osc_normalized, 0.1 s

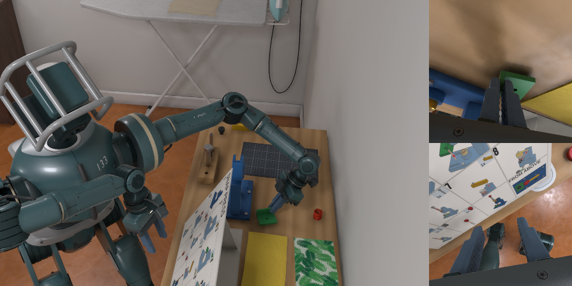R 325 91 221, 23 15 -96, 42 -91 -4, 45. L 301 551 36, -24 -44 -86, 89 -45 -2, 5. Base. Camera 1058 -296 1173, -62 49 -61, 62 79 1

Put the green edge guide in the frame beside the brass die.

[0.000, 0.000, 0.000, 0.000, 0.000, 0.000, 0.19, 0.005, 0.043, 0.074, -0.004, -0.002, 0.049, 0.99, 0.000, 0.000, 0.000]
